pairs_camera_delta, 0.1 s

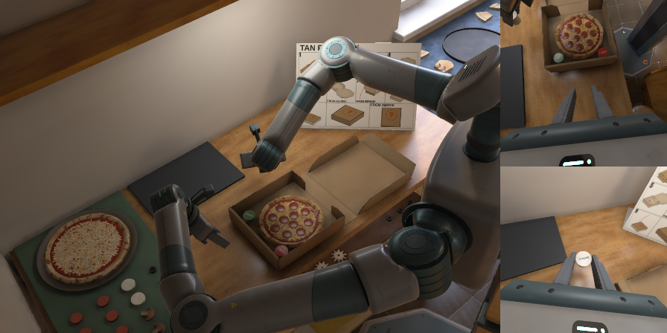R 27 -26 1681, -7 1 100, 98 -18 7, 38. L -83 197 1450, 42 44 79, 58 54 -61, 38. Base. Camera 1279, -9 -70 -71

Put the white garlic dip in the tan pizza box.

R: position x=+64 y=+28 z=-37 rotation rx=+1.6 ry=+9.3 rz=+9.0 grip=-2 | L: position x=+0 y=+0 z=+0 | base forward=+0 left=+0 turn_left=+0.0
